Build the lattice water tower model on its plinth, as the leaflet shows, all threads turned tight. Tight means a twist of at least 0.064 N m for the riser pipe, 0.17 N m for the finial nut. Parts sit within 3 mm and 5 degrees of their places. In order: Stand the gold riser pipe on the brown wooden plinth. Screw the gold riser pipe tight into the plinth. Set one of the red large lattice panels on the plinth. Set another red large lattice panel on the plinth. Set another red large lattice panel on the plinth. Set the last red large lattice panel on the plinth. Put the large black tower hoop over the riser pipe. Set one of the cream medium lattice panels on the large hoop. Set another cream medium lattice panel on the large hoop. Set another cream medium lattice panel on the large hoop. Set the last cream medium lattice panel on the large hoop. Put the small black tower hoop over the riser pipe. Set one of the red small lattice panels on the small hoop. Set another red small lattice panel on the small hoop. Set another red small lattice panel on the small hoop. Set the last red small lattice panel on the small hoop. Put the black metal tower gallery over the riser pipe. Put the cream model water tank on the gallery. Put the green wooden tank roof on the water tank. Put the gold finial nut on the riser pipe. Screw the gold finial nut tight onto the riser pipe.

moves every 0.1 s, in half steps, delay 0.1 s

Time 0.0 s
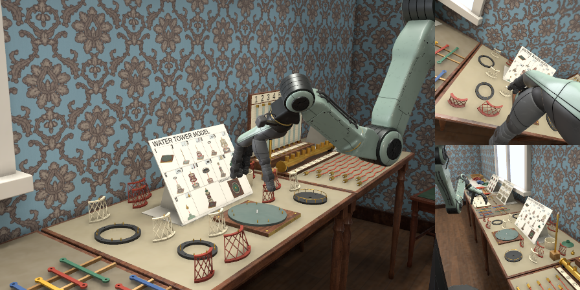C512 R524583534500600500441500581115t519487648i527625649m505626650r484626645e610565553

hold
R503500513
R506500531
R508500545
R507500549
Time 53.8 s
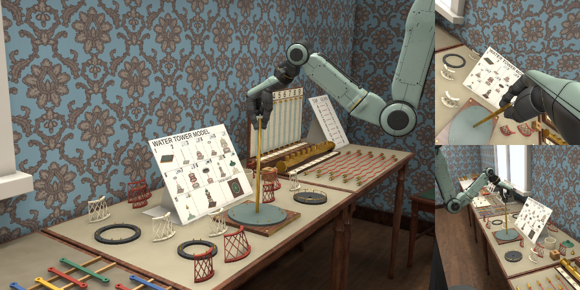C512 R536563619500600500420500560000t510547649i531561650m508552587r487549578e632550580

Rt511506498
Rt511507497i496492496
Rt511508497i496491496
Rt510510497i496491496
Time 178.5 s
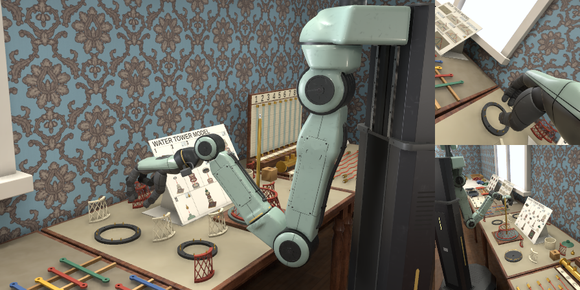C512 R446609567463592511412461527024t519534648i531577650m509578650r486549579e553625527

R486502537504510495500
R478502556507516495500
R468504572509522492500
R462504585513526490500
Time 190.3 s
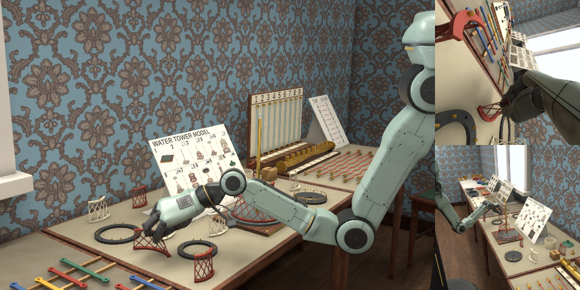C512 R461629550448574542424481438000t518550648i531561650m508571649r486552567e592619535

hold
Rt501507498i499497499m500497499
Rt501500500i500499500m500499500
Rt500499500i500501500m500501500
hold
Rt501499500i500501500m500501500
Ri500502500m500501500
Rt501494500i500505500m500505500r500500501
Rt501488500i500512500m500510500r500498506
Rt502485500i500514500m500510500r500497508
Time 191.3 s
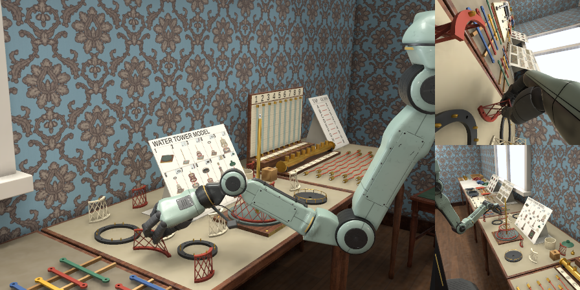C512 R461630550448574542424482438003t518547648i531564650m508574649r486552568e592619535

Rt501491501i500510500m500505501r500497508
Rt501497501r500499506
Rm500498500r500500504
Rt500501500m500497500
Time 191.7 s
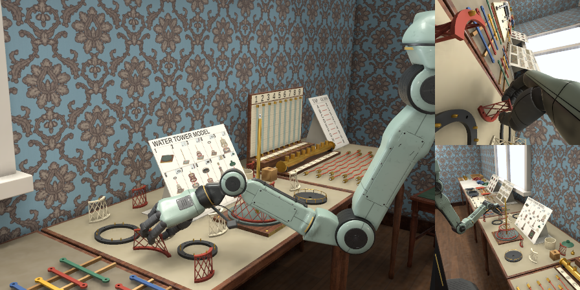C512 R461630550448574542424482438027t519534649i531577650m508583650r486548577e592619535

Rm500497500
Rm500497500r500500501
hold
Rm500498500
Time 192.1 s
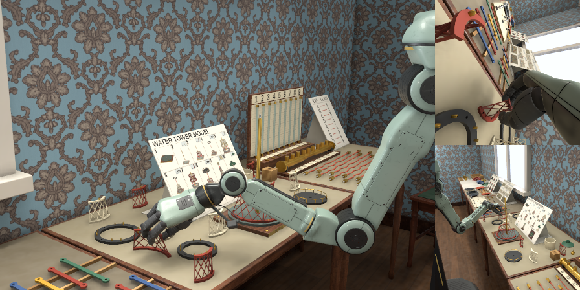C512 R461630550448574542424482438024t519535649i531577650m508579650r486548580e592619535

hold
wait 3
R501490493502500501500
R501478486
R503468484503502500500
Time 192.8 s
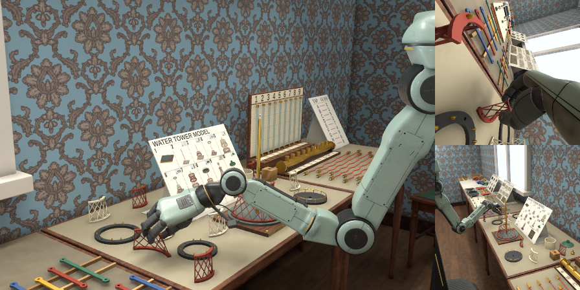C512 R461629549447574543424481438024t519535649i531577650m508578650r486548580e592619535

R503464487504504501500
R502468491502504501500
R501478496500506500500
R496486499497514500500
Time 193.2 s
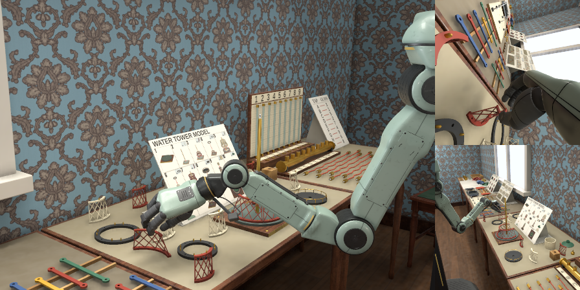C512 R461621546448573545422482440024t519535649i531577650m508578650r486548580e590618533

R493492502496520499500
R492492504493526499500
R492490507490530500500
R493490505487532500500
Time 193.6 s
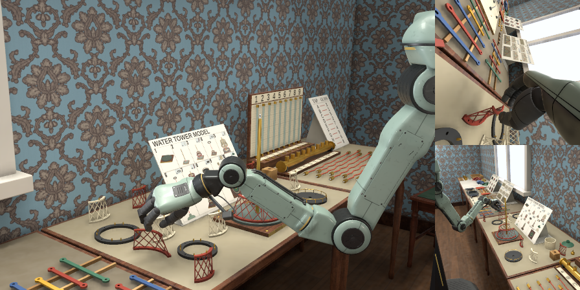C512 R460619547457575550413480455024t519535649i531577650m508578650r486548580e588617532

R493490505486532502500
R493492505484532500500
R492494507483532502500
R492494507482532503500
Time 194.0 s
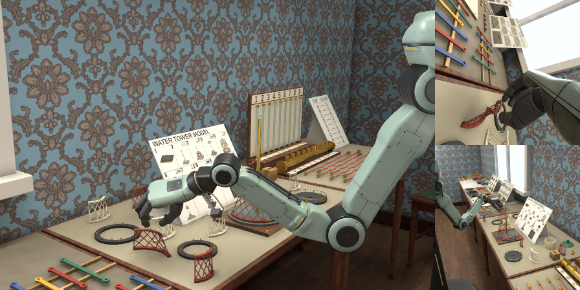C512 R459617549469581550405476481024t519535649i531577650m508578650r486548580e583615530

R493496505482530503500
R495494506482528503500
R495494506482528503500
R496496505481530505500
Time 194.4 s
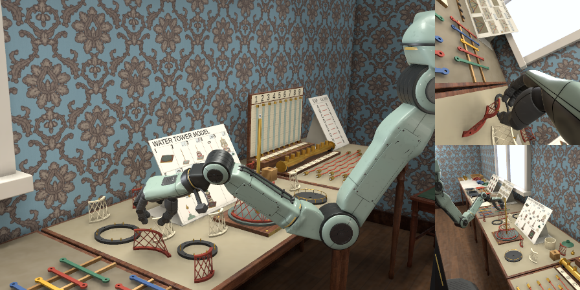C512 R458617550478587543404472507024t519535649i531577650m508578650r486548580e578612528

R496496505479530507500
R498498506479528507500
R498498506479526507500
R498496506479528507500
